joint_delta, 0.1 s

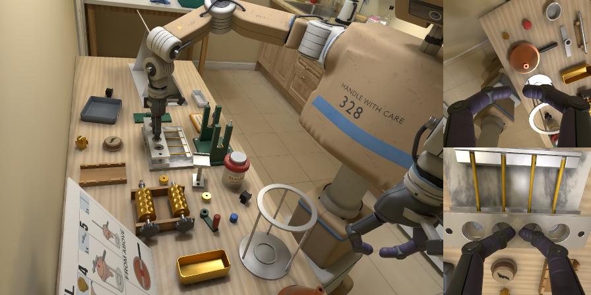R joints 98 54 -124 73 -64 13 38, 406 -495 64, 0 2 -100, 32 95 2, 4, tips 0 -10 145, 0 10 146. L joints 133 21 -118 104 -70 35 -51, 380 201 281, 0 1 -100, 76 -64 0, 13, tips 0 15 130, 0 -15 130. Torso joints 584. Base. Camera 813 244 671, -56 -58 -59, -79 59 18

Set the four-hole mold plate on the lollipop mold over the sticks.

R476494502489520497500496t500519490i500469481 L500500500500500500500499t500500500i500500500 B500500500
